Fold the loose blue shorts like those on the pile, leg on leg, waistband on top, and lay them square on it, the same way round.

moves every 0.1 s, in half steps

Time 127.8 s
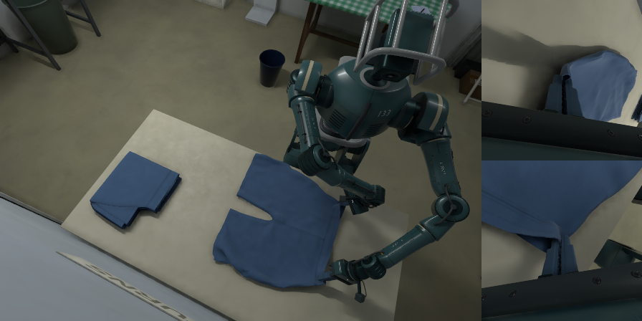C562 R625773344482596519472476593002e570687350 L589773267439579488422443525003e675695313

R535528483e533554509 L536530485504496502500
R528524488498498501500e525556512 L528522488
R522518489e515558514 L520518491501498502500
R515512494501500502500e510552515 L514510492
R508508497e505532511 L509508496
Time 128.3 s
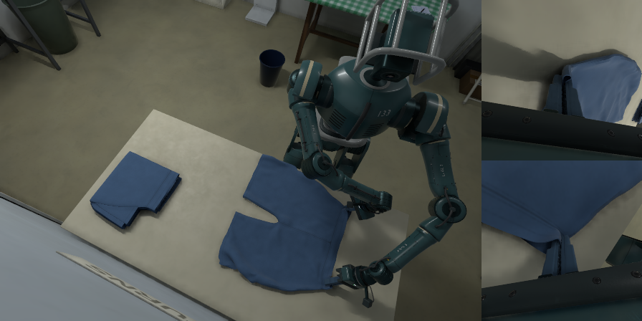C562 R633779341480596519472476593002e576702353 L597779263438577489422441522004e679702315

hold
L502504499500500497500
hold
hold
hold
R498502497 L500504497 B499501499
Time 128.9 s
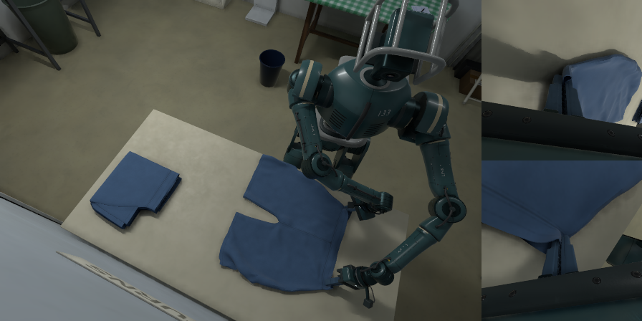C562 R633779341480596519472476593002e577703354 L597779263438578489422441522004e679702315

R495502493 L498504494 B496503497
R491502491499498498500 L498504490500496500500 B494504496
R490502490 L498504487 B492506494
R488502486500498500500 L496504483500496497500 B490507493
R487502485500496500500 L495504482 B489508492
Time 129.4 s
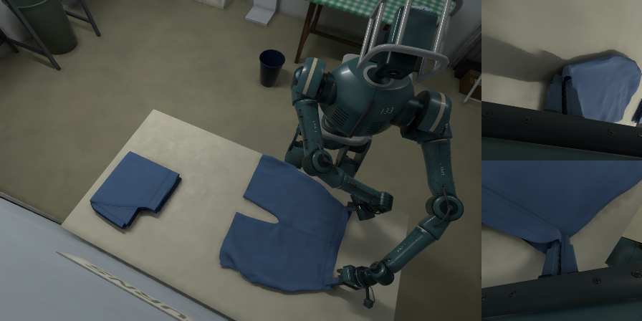C562 R633779341480596519472476593002e578703357 L597779263438578489422441521004e678703317

R485502486 L495504482499496498500 B489508492
R485502486500498500500 L495504482 B489508492
R487502485500498500500 L496504483 B490507493
R488502486500496500500 L495504486502498499500 B491506494
R490502490 L495504489502496499500 B493505495
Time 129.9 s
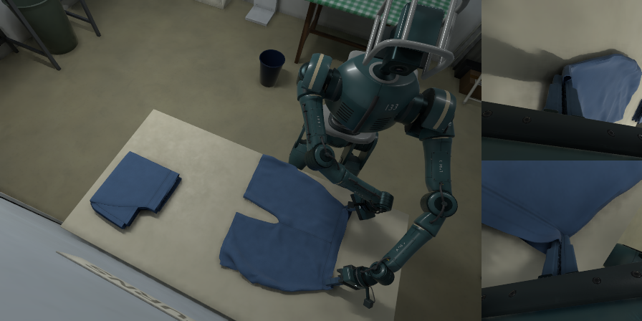C562 R633780341479596519472476593002e580703362 L597779263438578489422441522004e676705320

R494502495 L497504492 B496504497
R498502497 B498502498
hold
L498504501499500498500
hold
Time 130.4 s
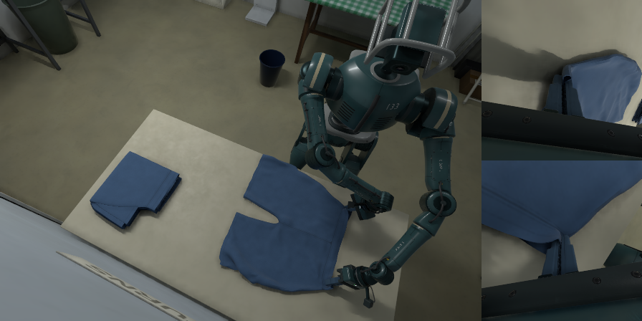C562 R633780341480596519472476593002e581702363 L597779263438578489422441522004e676705321

hold
R500500500500500500510 L500500500500500500510
R500500500500500500507 L500500500500500500506
hold
hold
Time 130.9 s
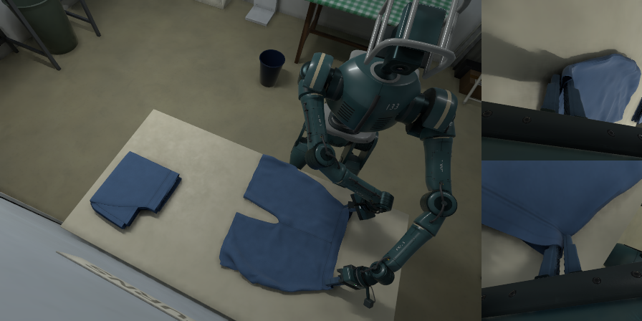C562 R633780341479596519472476593008e581702363 L597778263438577489422441522009e676705321

R500500500500500500497
hold
R500500500500500500506
hold
hold
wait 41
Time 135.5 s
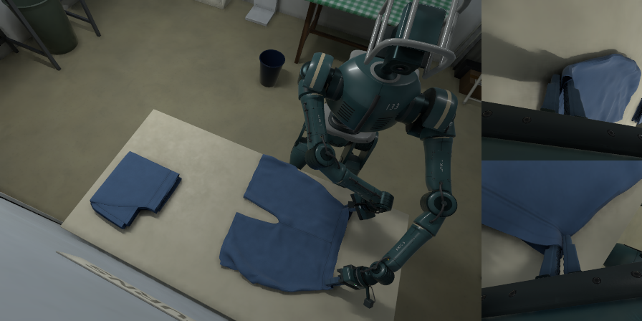C562 R633779341479596519472476593007e581702363 L597778263438577489422441522009e676705321

R499500498500500500507 L500504500500500500508
hold
hold
R502502499
hold
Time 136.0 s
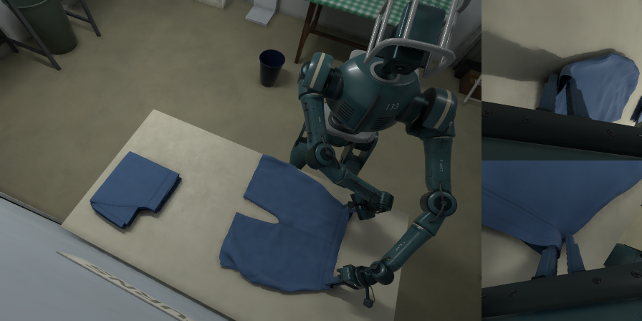C562 R633780341479596519473476593014e581702363 L597778263437577489423440522015e676705321

hold
R503496498 L508506497
R508492494 L511504495
R513488494 L519500492
R515484494500500500503 L523496491499500498503
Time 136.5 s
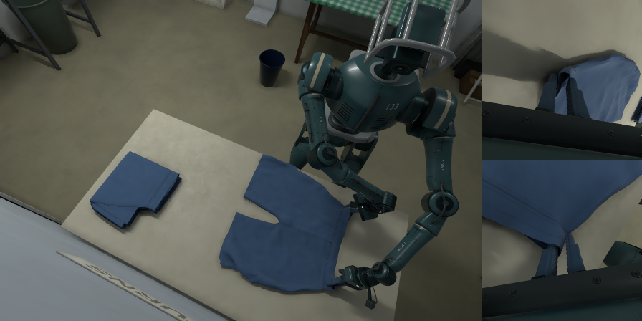C562 R635777340479596519472476593014e583702363 L599778262438577489422441521017e677704321

R514482492e510506503 L521492492
R511478495e505518507 L520486493
R508476497e502512503 L523482494
R505476497e500498500 L522482497502500499500
R503474498 L517484500503498498500
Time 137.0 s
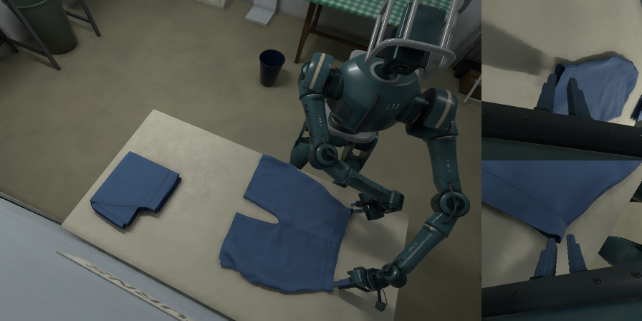C562 R637772339479596519473476593017e584703364 L605774261438578489422441522019e683701320

R500474500499502498504 L514480502504494495504
R486474505495506496500 L513478508509486491500
R473474507493510493507 L514476512514480488506
R459474512491510491500 L517472517515478487500
R445472516491510491503 L521470522517478486500
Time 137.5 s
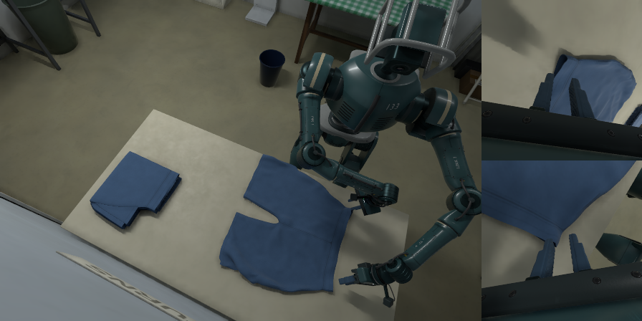C562 R630763340486598514478484596027e572701363 L609767265448584489415447502025e687691317

R432472521491510491500 L521468527516476484500
R423472522493510493500 L522468531516476484505
R416474527493510493500e397484528 L522470536517476486500
R413478529493510493505e394480537 L524474537517476486500
R413480529493510493500e401488547 L523476540517478486500e511464502
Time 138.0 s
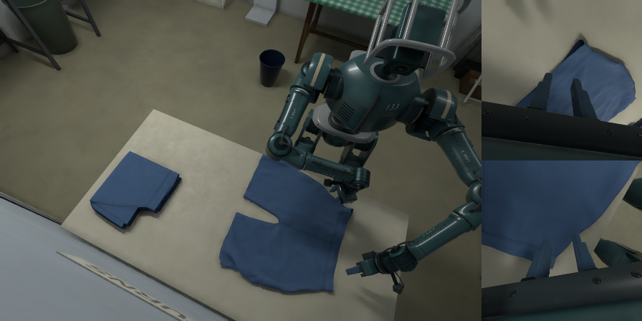C562 R610757346494600507485493599032e543697369 L615760273461591491411460477030e690676317

R414484531493512493500e405492557 L524480542516478484504e517474503
R420490532493512493500 L524486542516476484500e512478504
R429494531494510495504 L522492541515476487500e512484504
R433498533498512497500 L523498543511476488500e518488505
R438502536500516500500 L521502544506478491503e522496504
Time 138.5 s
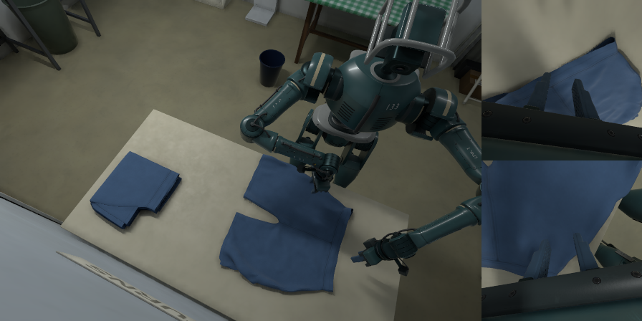C562 R587754355501600500498500600036e520695386 L622756286475597497416477451037e695670318

R440504540501516502500 L518502546504478492500e522498504
R441506544501516502500 L518502551503478490500e517500503
R443508547500516500500 L515502553503478490500
R445510551500516500503 L515504556506478491500
R447512554501516502500 L515506560504476492500e507494503
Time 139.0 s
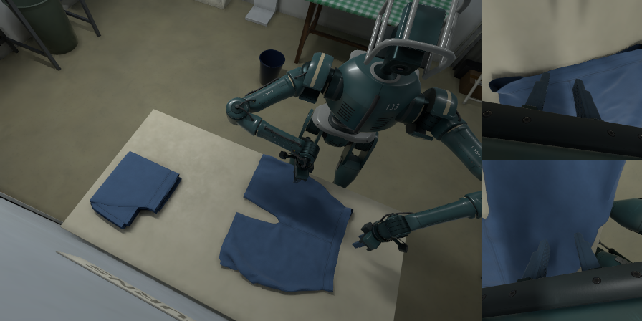C562 R570756368500600500514500599039e507694405 L626757301484599496427485433037e699668319

R450516557503516500500 L516510565503476490504e508504501
R449518560500516500500 L515512567505478489500e504506499
R450518562500516500503 L513512567506478491504e492500499
R451522566500516500500 L512514570504478492500e493504497
R454526567500516500500 L513518574504478492500e498524497
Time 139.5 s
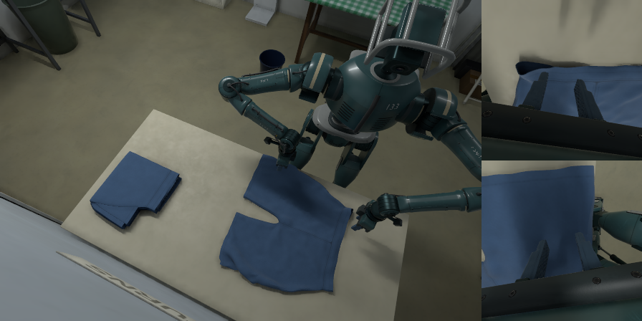C562 R556762385500600500529500596042e500692430 L630761320492600497442493419042e699669319

R457526564500514500500 L512520572504478492500e492528496
R460526562500514500500 L511520568504480492500e482518495
R467524555502512499500 L509518558503482493503
R473522546503510500500 L509516548501486494500
R480516534501506502500 L506514537502490496500
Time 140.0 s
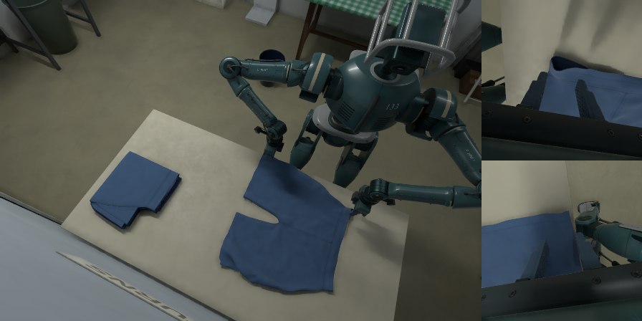C562 R546768400500600501540499592042e500687453 L632766336499600499456499410045e695674318

R486512522500504500500 L504510527502492496500
R494506512 L502506513
R498502504 L501502504
hold
hold
R500504503 L500506500
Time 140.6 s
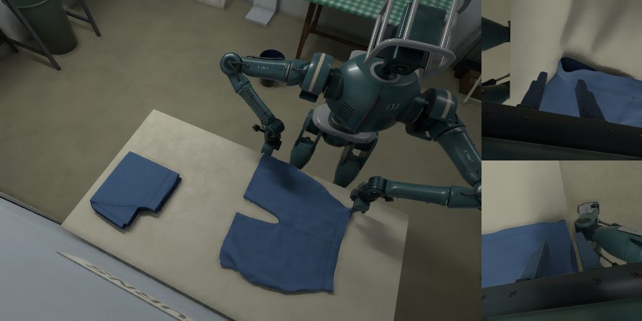C562 R545770402500600501541499591042e501686457 L633767339500600500459500409045e694675317

R500510507502500499500 L503514500500500500496
R501516509503500498500 L506522501
R502522510506500498497 L506526501500500500496
R501524509 L503528500
R502524506503500498500 L503530500
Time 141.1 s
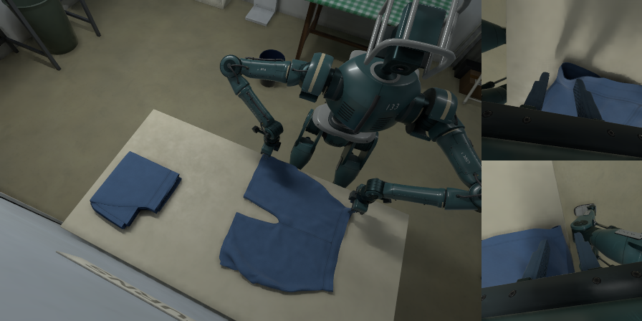C562 R545774404501600504541496591039e501688455 L633772339500600500459500409039e693679317

R501524504 L500530500e500526500
R500522500 L501528502e507536503
R499518498 L500524500
R500514500 L500518500
R500508500
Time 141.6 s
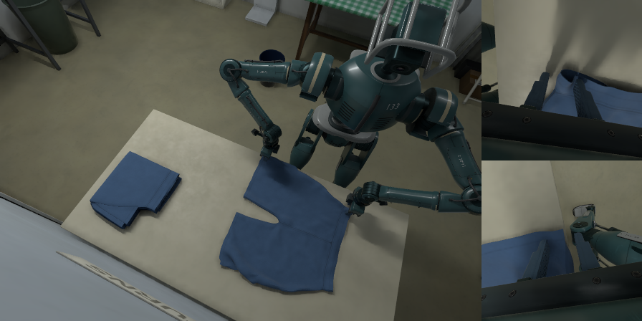C562 R545780405502600505541495591039e501689453 L634780339500600500459500409039e693686318

L500502500
R500500500
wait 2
R500502500 L500502500
R500504500 L500504500
R500506500 L500506500
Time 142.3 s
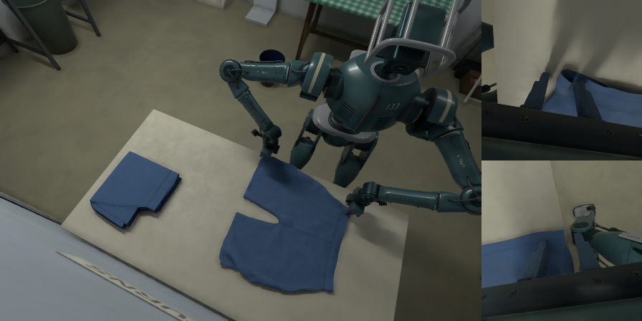C562 R545781405502600505541495591039e501690453 L634781339500600500459500409039e693687318

R500506500 L500506500
L500506500
hold
hold
R499504498498500501497 L500506500502500499496
R499504498495500503493 L500504497503500500492
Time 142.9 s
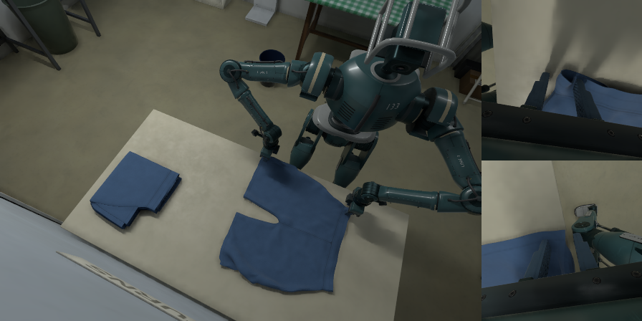C562 R545781404501600503541497591032e501690452 L633781339500600499459499409034e693687318

R499502498492500503500 L499504496
R499502498492502503495 L499504498502500499496
R499502498 L500504497
R499502498500500500495 L500504497502500499494
hold
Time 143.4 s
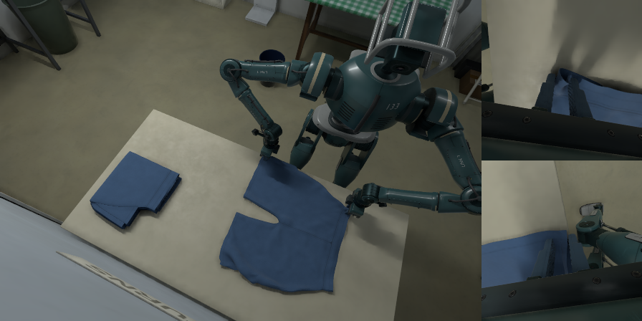C562 R545781404499600498541502591022e501690454 L633781338500600500459500409021e693687318

R499500498502500499495 L499504498500500500495
R498500497
R499502496501500502495 L499506498502500499495
R499502496
R498502497502500499497 L500504497502500499497
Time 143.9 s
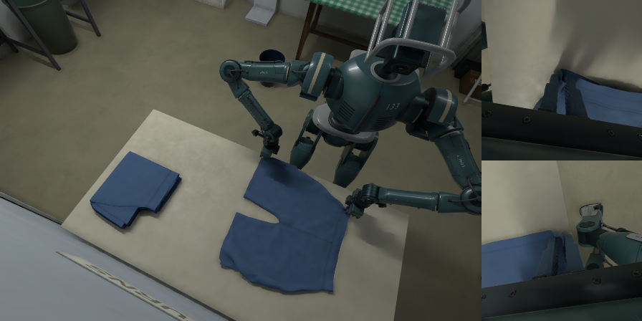C562 R544781403499600499541501591009e501690453 L633781337500600500459500409010e693687318

R497502495 L499504496
R497502495500500500497 L499506496500500500497
R498502497500500500500
R497502495 L500504497
R497502495502500499500
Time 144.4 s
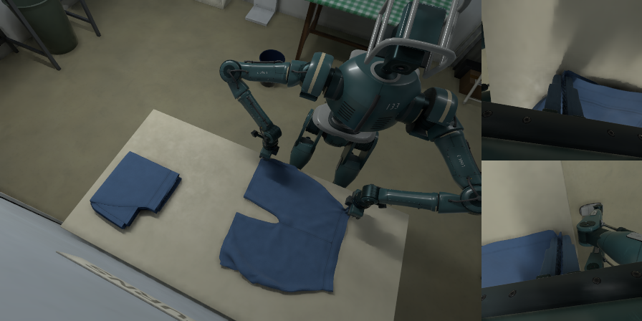C562 R544781402500600500541500591005e501690452 L632781337499600500459500409005e693686318

R497502495 L499506496
hold
hold
hold
R499492498 L502500499
R499482498 L500492497
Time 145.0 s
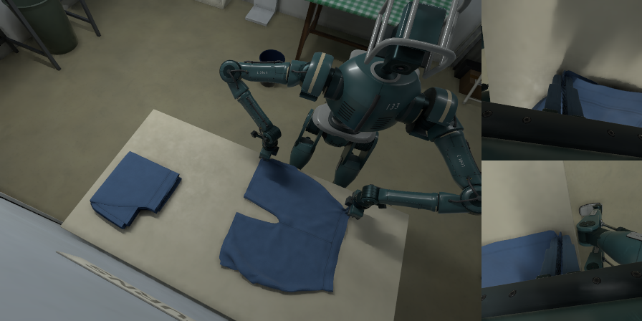C562 R544781402500600500541500591004e501690452 L632781336499600500459500409005e693686318

R498472497500500500495 L498484497
R498462494 L498476497
R498454490 L497470495
R494448487 L496468491
R491444480 L494466487
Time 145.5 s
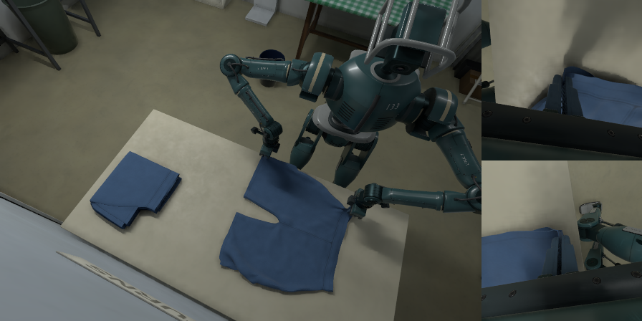C562 R543771400500600500541500591002e501686456 L632775335499600500459500409004e695682318

R487442470 L492462481
R485444464 L491464480
R485448464 L491468477
R482450461 L490470475
R481454459 L489470474
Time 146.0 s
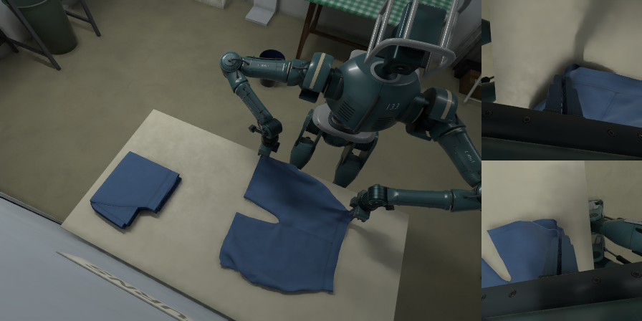C562 R539754390500600500541500591002e500684453 L629764329499600500459500409004e696677318

R480456458 L489472474
R480458458 L489474474
R480460458 L487474475e493482500
R480458458e494488467 L487474475e493480500
R480456458 L489474474
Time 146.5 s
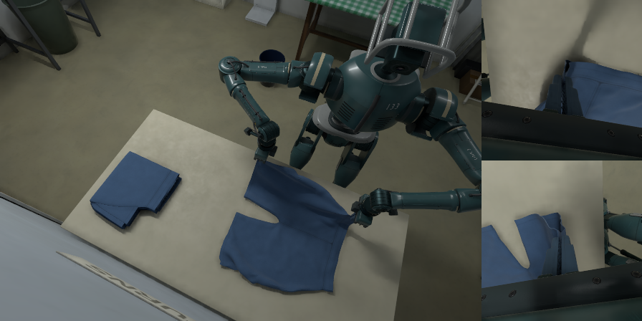C562 R534742379501600500541500591002e499683445 L626757322500600500459500409004e695672318

R481454459 L489472474
R481456459 L489472474
R481456459 L487472475
R481456459 L487472475
R480460458 L489474474
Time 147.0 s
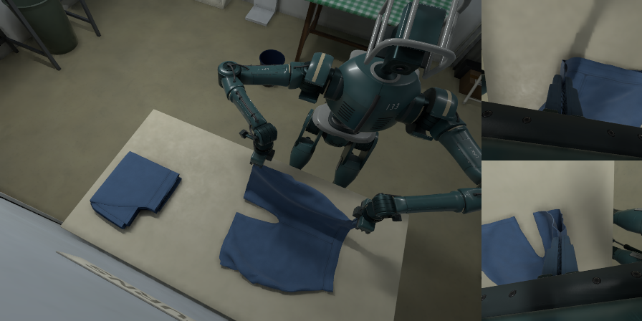C562 R529730368501600500541499591002e498680436 L623750315500600500459500409004e694669318

R479464453 L488478472
R477468450500500503500 L487482470
R476472448 L487482468
R475474447 L486484466
R476478448e507488458 L485486469
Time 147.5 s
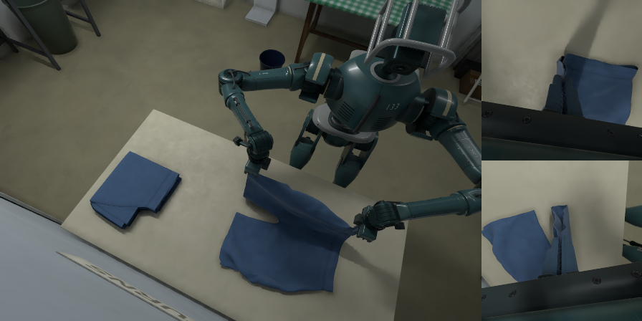C562 R523720353500600500541500591002e500678424 L619743306500600500459500409004e690668318

R478482452e508486460 L487490470
R480486458 L489492474
R483488465 L489494478
R488492472 L493494483
R491494480 L495496489
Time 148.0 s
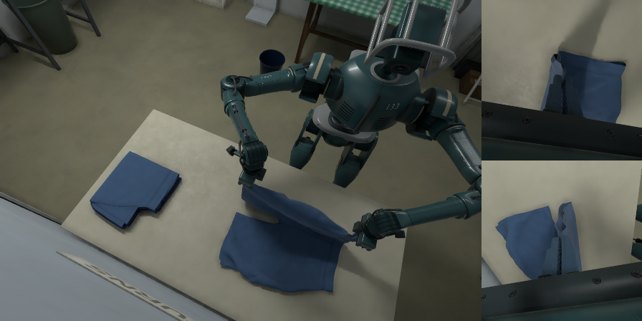C562 R518717342500600501541500591002e502676414 L616741299500600500459500409004e687668317

L497498492
hold
R500500500
hold
hold
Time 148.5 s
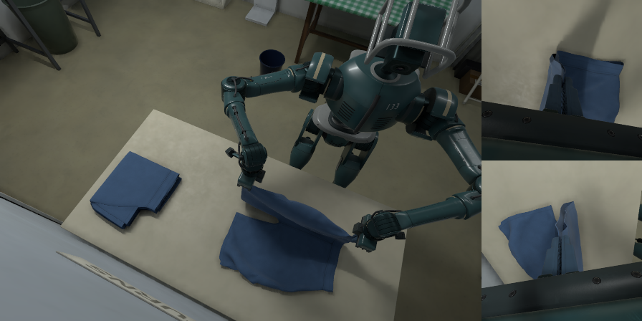C562 R517716341500600500541500591002e502676413 L616741298500600500459500409004e686668317

hold
hold
hold
hold
hold
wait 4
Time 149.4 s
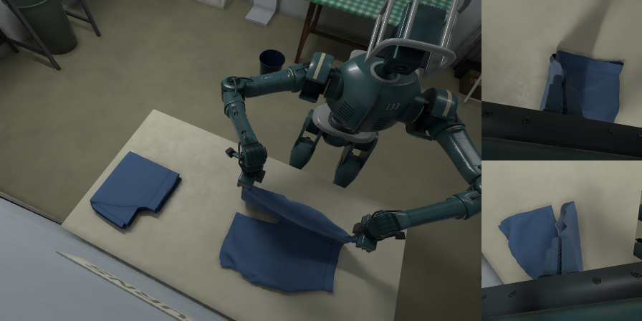C562 R517716341500600500541500591002e502676413 L616741298500600500459500409004e686668317

hold
hold
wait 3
Re500502500 L500498500e498500501
R500498500e502506499 Le498502501
Re500510497 Le501508502
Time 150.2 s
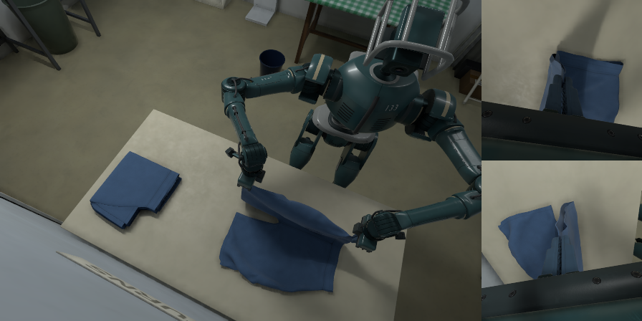C562 R517716341500600500541500591002e502676413 L616741298500600500459500409004e686669317

Re502514496 Le501512502
Re502516496 Le502514503
Re502518496 Le502516503
R500498500e504520495 L500498500e502518503
Re504522492 Le501520504
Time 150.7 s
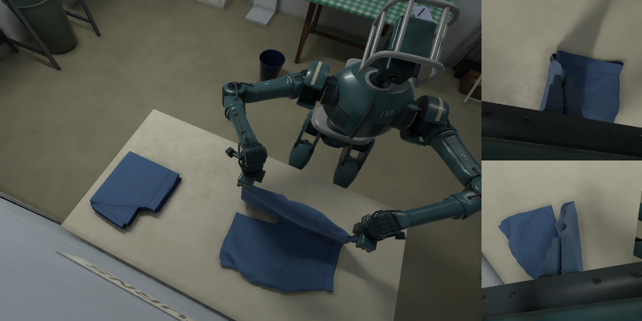C562 R517716341500600500541500591002e503681412 L616741299500600500459500409004e687673318

Re504524492 Le501522504
Re504524492 Le501524504
Re504524492 Le501524504
R499498498e506524491 Le499524506
Re506524491 L499498498e499524506
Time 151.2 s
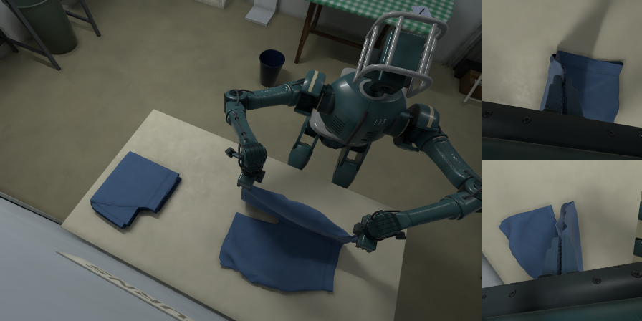C562 R517716341500600500541500591002e505688410 L616741299500600500459500409004e688679320

Re506524491 Le498524504
Re507520493 L500500500e498522504
R500500500e507518493 Le499522506
Re508514494 Le497524507
Re509506499 Le496522505
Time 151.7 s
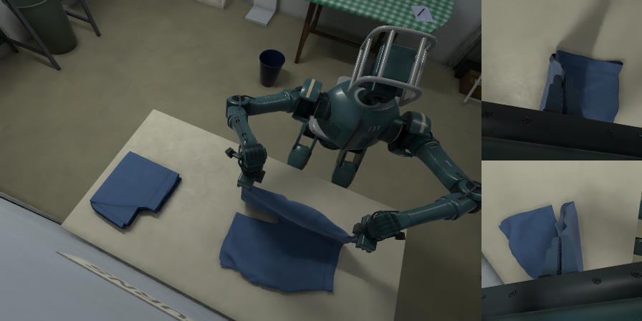C562 R517716341500600500541500591002e507693408 L616741299500600500459500409004e687686321

Re507502500 L500500500e496518505
R500500500e506502501 Le498514504
Re506502501 Le497514502
L500502500
Re503502500 Le498506501
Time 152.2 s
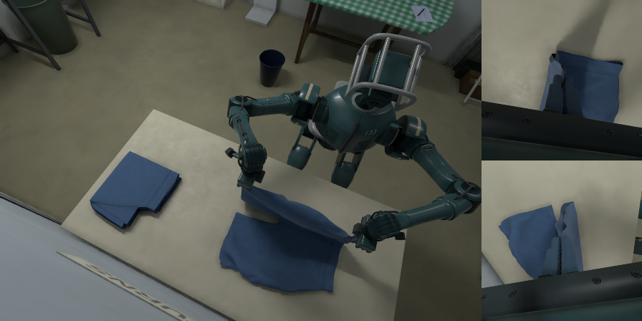C562 R517716341500600500541500591002e508694408 L616741298500600500459500409004e687690322

R500502500
hold
hold
hold
hold
R500500503
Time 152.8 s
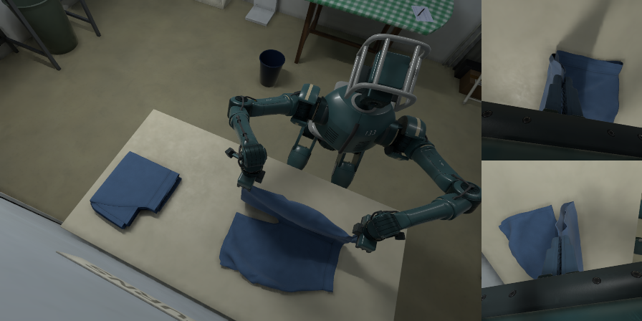C562 R517716341500600500541500591002e509694408 L616741298500600500459500409004e687690322

R499500508500502500500 L497500502 B501500502
R496500515500504500500 L493500507500502500500 B503499506
R494500523500504500500 L488500511500504500500 B505499510
R493500532500504500500e490496534 L484502516500506500500 B507499513
R493500539500506500500e488496542 L484500519500508500500 B508498515
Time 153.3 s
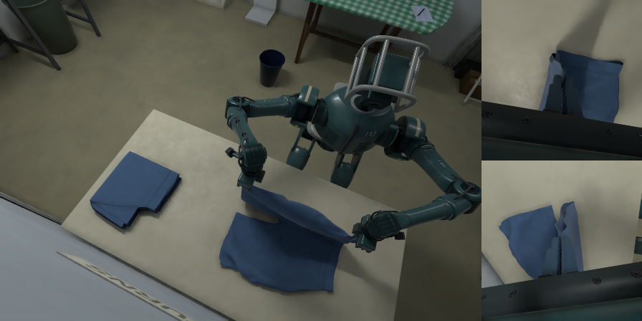C562 R517716341500600500541500591002e506694408 L616741299500600500459500409004e687690322

R491500546500508500500e487500544 L481500521500508500500 B509498517
R488500550502508499500e486502546 L476500522500508500500 B510498519
R490498551502508499500e487500551 L477500523500508500500 B511498521
R491500553502508499500e488498550 L477500523500508500500 B511497521
R491500553500508500500e488502550 L476500524500508500500 B511497521
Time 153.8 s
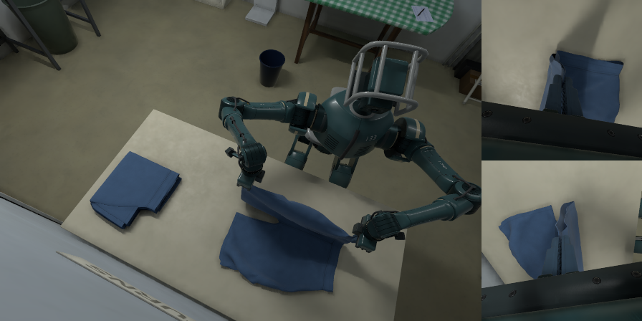C562 R517716341500600500541500591002e500694407 L616741299500600500458500409004e687689321

R488500550500508500500e490502549 L476500524500508500500 B510498520
R491500546502508499500e492500545 L481500521500506500500 B510498519
R494498541502506499500e493502539 L483498517500506500500 B509498516
R494500533500504500500e495502531 L484498516500506500500 B507499513
R496500525500504500500e497500527 L489500512500504500500 B505499510
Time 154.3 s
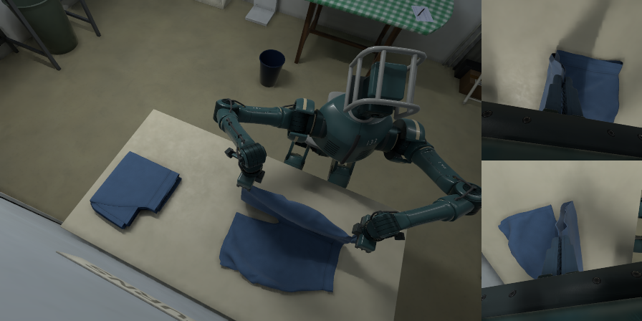C562 R517716341500600500541500591002e496695405 L615741298500600500459500409004e687689320

R497498517e498498518 L493500507 B503499507
R497500507500502500500 B502500504
R498500504 L498500501
hold
hold
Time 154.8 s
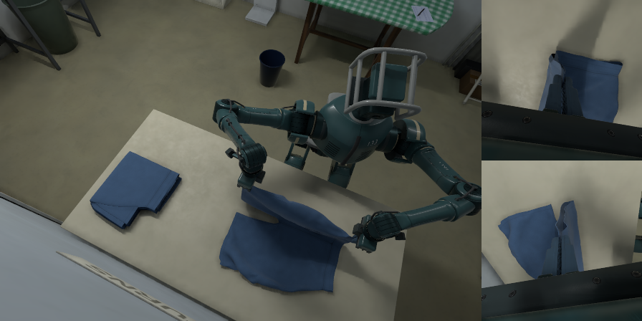C562 R518716341500600500541500591002e495695404 L616741298500600500459500409004e688688320

R500500500
hold
hold
hold
L500500500
hold
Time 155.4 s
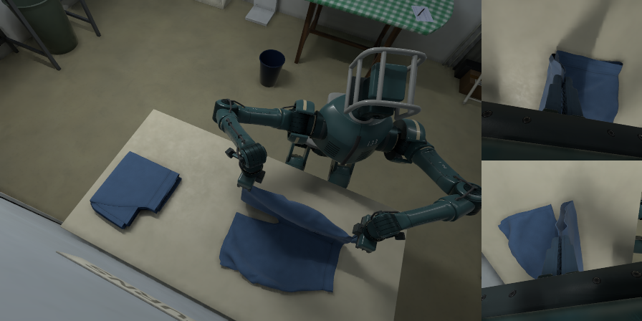C562 R517716341500600500541500591002e495695404 L616741298500600500459500409004e688689320

hold
hold
hold
hold
R496502491 L498500494
R491506480498500501500 L494502487
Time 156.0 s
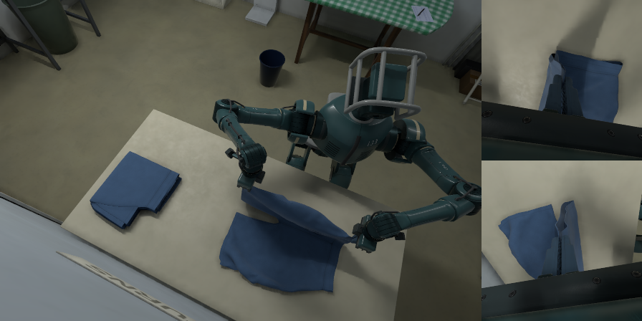C562 R517716340500600500541500591002e495695404 L616741298500600500459500409004e687689320

R484510467 L491506480498500501500
R480512458498500501500 L490510475
R479518449497500502500 L488512469496500501500
R474524442495500503500 L486516466496500501500
R473528441 L485518464497500502500
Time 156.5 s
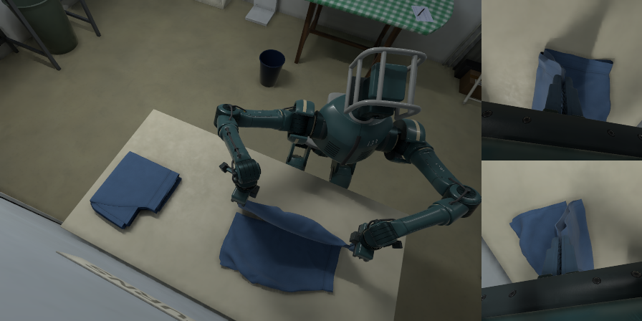C562 R512721327499600498541502591002e497694397 L613744290499600498459498409004e683691319

R474530442496500501500 L485520464497500502500
R474536445495500503500e509498471 L486522466496500501500
R476540451495500503500 L485524469496500501500
R478544452494500502500 L487528470495500503500
R479550453 L488532472495500503500
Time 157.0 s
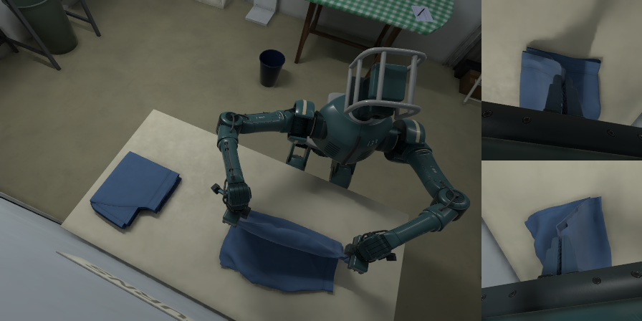C562 R506730314498600495541505591002e499695388 L609749282498600495459494409004e677696317

R479550456497500502500 L488532472496500501500
R479550456495500503500 L488530472496500501500
R481548455495500503500 L488528472497500502500
R479544453495500503500 L488526469497500502500
R478542454 L488526472496500501500
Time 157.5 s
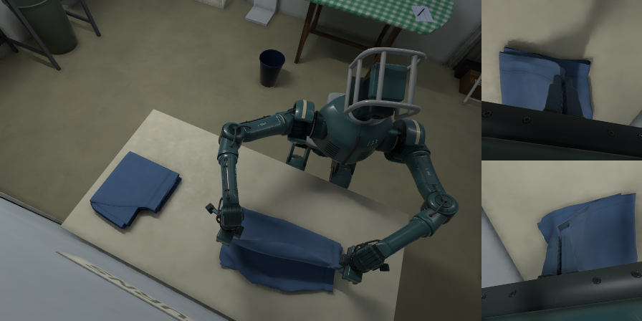C562 R500745299496600492541509591002e502699379 L605759273496600491459490409004e672702316

R478542454496500501500 L486526473496500501500
R481544455494500502500e516514464 L488528472495500503500
R480548458e519516465 L489528474
R482550461e521524461 L490530475
R483554465498500501500e522524465 L489532478497500500500
